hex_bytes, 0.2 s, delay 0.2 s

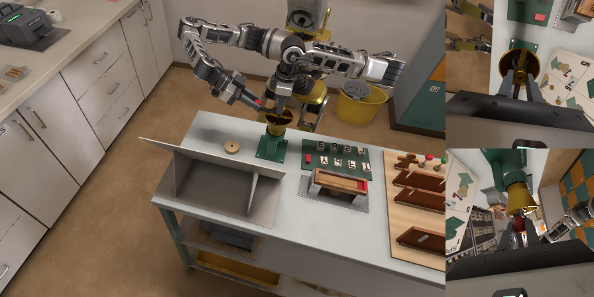R 104 615 693, 83 49 -26, 30 0 96, 23. L 182 617 674, 0 100 0, -29 0 -96, 27. Base. Camera 1713, -2 78 63, 100 2 0

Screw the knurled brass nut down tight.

800800800800800800FFF7FF8048007F2807DA5DA6800800800
